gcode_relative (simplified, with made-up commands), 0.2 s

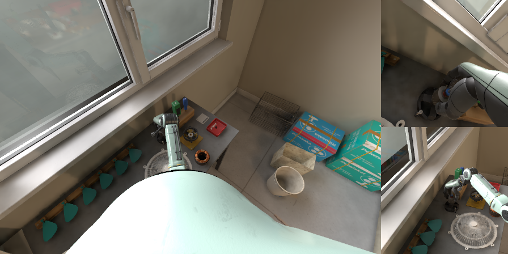R 665 102 89, -1 0 -100, 90 43 0, 40, tips 20 26 148, 31 85 150, 7 85 149, -14 50 70. Base. Head -8 56. Camera 101 -9 934, 56 -7 -83, -13 -99 0

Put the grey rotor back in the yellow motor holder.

G91 G1 X0.6 Y-0.2 Z24.5 A0.0 B0.0 C0.0 S25.5
